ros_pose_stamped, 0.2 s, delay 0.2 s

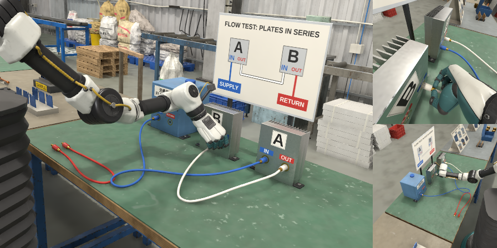R 570 -539 869, 47 0 -88, -33 -93 -17, 0, tips 16 34 108, 20 53 108, 7 45 63, -10 43 56, -22 42 51. Base. Camera -549 -881 1347, 87 36 -33, 40 -91 7
pose: {position: {x: 0.5696, y: -0.5393, z: 0.8691}, orientation: {x: -0.953, y: 0.183, z: -0.236, w: 0.046}}
gripper: {position: 0.0003}
thumb: {thumb_x: 0.0159, thumb_y: 0.0336, thumb_z: 0.1078}
index: {index_x: 0.0197, index_y: 0.0528, index_z: 0.1077}
middle: {middle_x: 0.0066, middle_y: 0.0449, middle_z: 0.0626}
ring: {ring_x: -0.0098, ring_y: 0.0428, ring_z: 0.0556}
little: {little_x: -0.0219, little_y: 0.0419, little_z: 0.0509}
base: {forward: 0.0000, left: 0.0000, turn_left: 0.000}

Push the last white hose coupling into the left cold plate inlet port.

pose: {position: {x: 0.5681, y: -0.5376, z: 0.8678}, orientation: {x: -0.953, y: 0.183, z: -0.235, w: 0.047}}
gripper: {position: 0.0006}
thumb: {thumb_x: 0.0176, thumb_y: 0.0340, thumb_z: 0.1054}
index: {index_x: 0.0189, index_y: 0.0578, index_z: 0.1064}
middle: {middle_x: 0.0066, middle_y: 0.0434, middle_z: 0.0691}
ring: {ring_x: -0.0098, ring_y: 0.0413, ring_z: 0.0616}
little: {little_x: -0.0219, little_y: 0.0409, little_z: 0.0534}
base: {forward: -0.0004, left: 0.0001, turn_left: -0.001}
